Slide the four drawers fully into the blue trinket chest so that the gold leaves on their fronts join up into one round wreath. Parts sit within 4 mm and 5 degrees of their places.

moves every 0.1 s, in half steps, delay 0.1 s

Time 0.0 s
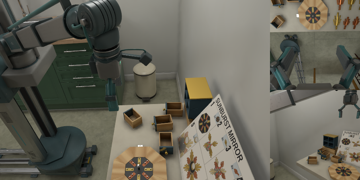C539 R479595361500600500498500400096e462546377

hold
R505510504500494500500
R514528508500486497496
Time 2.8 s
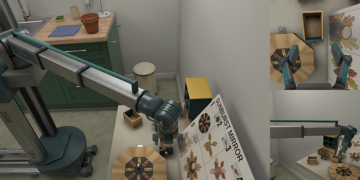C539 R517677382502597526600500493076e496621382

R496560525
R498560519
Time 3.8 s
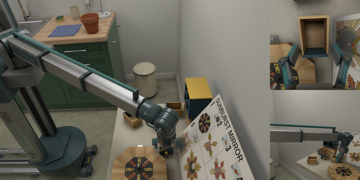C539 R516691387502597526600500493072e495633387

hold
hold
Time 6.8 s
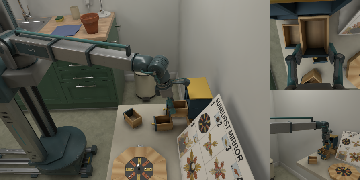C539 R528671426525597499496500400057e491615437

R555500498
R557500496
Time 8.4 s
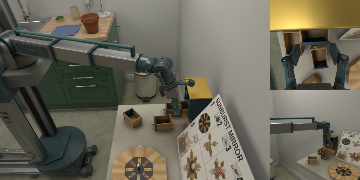C539 R532672426526597498495500400068e495617437

R498500499500500500466
hold
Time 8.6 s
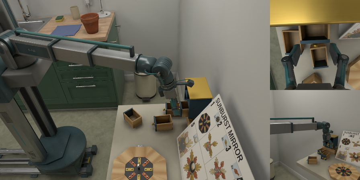C539 R532672426526597498495500400068e494617437

hold
hold
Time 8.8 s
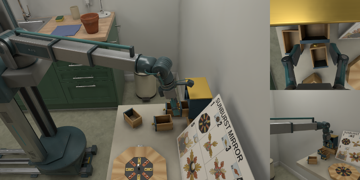C539 R532672426526597498495500400065e494617437

hold
hold
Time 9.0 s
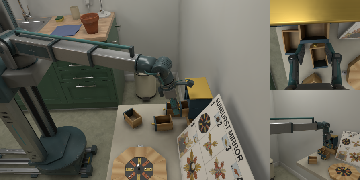C539 R532672426526597498495500400042e494617437

R503500500
R516500500
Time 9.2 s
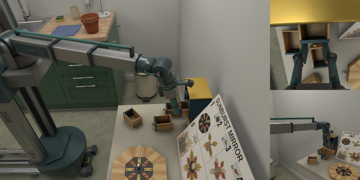C539 R532672426526597498495500400034e494617437

R531500499
R547500499
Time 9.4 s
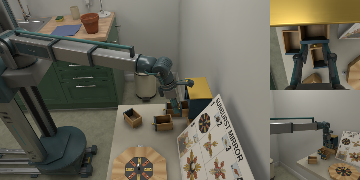C539 R532672426526597498495500400034e495617437

R552500498
R545500498
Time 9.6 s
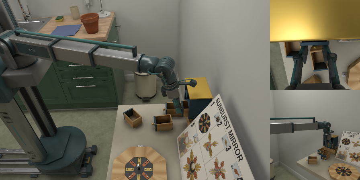C539 R536672426526597498495500400034e498617437

R531500499
R516500500
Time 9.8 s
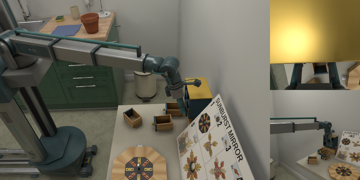C539 R540672426526597498495500400034e503617437

hold
hold
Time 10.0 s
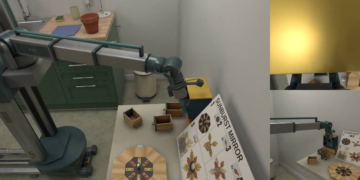C539 R542672426526597498495500400034e504617436

hold
R484498500
R463496501501500498509
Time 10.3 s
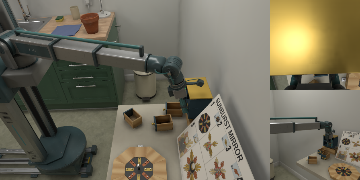C539 R542672426526597498495500400034e504617436

R430500501501496496500
R404506498501494493523
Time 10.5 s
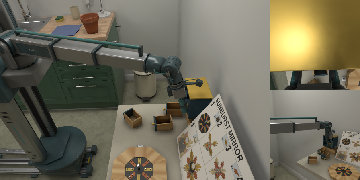C539 R540672426526597498495500400034e502617437

R387516494500492490500
R381524489499490489529
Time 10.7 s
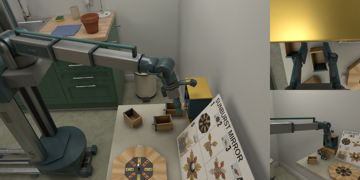C539 R533672426527596499496500400042e495617437

R379528491500488487500
R385528490500488487509
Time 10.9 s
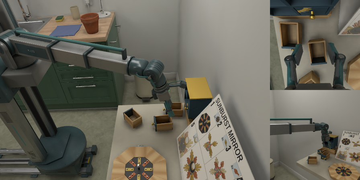C539 R523674425531595500499500400067e483619436

R404524492500490490500
R427516493501492493500
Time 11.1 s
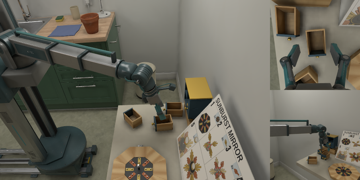C539 R513676424534594501503500400075e472622435

R457510496
R478506498
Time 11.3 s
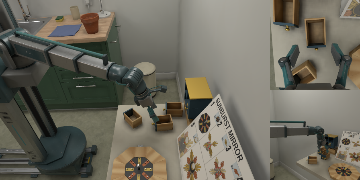C539 R506678424537593502505500400076e464623435

hold
hold
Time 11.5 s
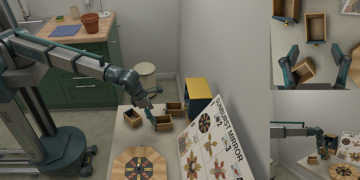C539 R504679423537593502506500400076e461624435

hold
R508518499
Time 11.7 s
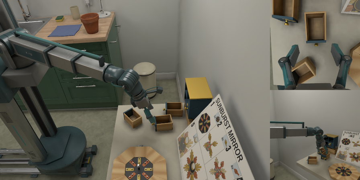C539 R504679423537593502506500400076e461624435

R517536498
R522554497
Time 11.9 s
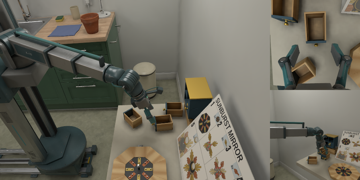C539 R504680423537593502506500400076e461625435

R524562499
R520562498
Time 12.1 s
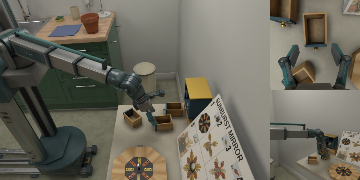C539 R506685423537593502506500400076e463628434

R516554500
R508536499
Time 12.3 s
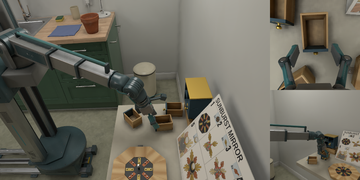C539 R508690423537593502506500400076e465633434

hold
R500506500
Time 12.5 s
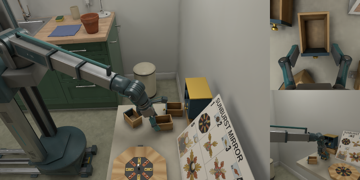C539 R509693423537593502506500400076e466636434

R500502500500500500470
R500500500
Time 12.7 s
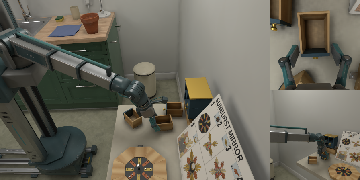C539 R509693423537593502506500400076e466637434

hold
hold
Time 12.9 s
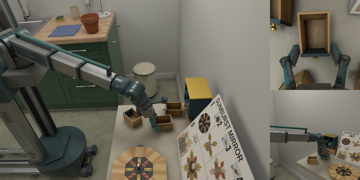C539 R509693423537593502506500400068e466637434

hold
hold
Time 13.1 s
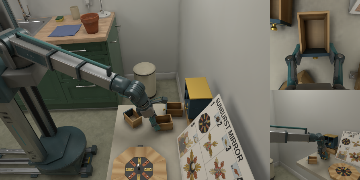C539 R509693423537593502506500400057e466637434

hold
hold
R500484500
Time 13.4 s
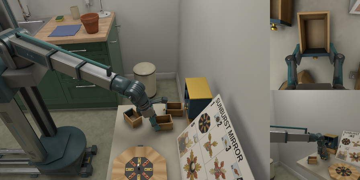C539 R509693423537593502506500400057e466637434

R500464500
R500434500
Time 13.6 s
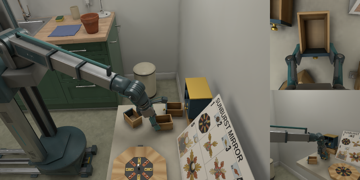C539 R509692423537593502506500400057e466636434

R502412504
R512400514500502500500
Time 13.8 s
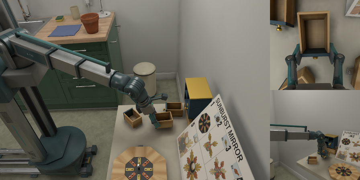C539 R509687423537593502506500400057e466633434

R522398530500504500500
R540408550500508500500
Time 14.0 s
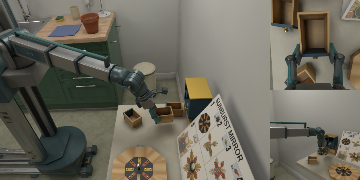C539 R509678424537593502506500400057e466625435

R552420567500510500500
R560430576500512500500
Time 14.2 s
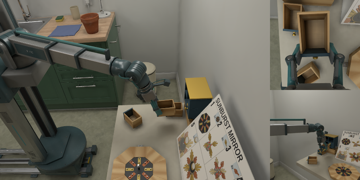C539 R513670428537593501503500400057e468618438

R560438579501512498500
R552450567500510497500
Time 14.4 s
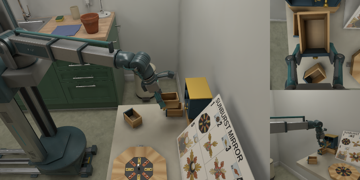C539 R518665435537593500500500400057e473613444

R539462551501508498500
R523478531
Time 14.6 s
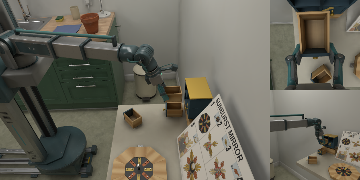C539 R522661440537593499497500400057e477609449

R512490514500502500500
hold
